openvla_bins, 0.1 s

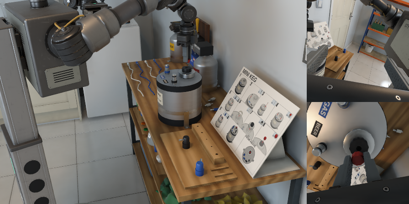R 154 -199 1576, 5 89 45, 52 -41 75, 23. L -234 -405 1603, 48 47 -74, -88 20 -44, 110. Camera 833, -5 -89 -45

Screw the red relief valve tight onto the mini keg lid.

128 131 132 128 128 128 40 128 128 128 128 128 128 255
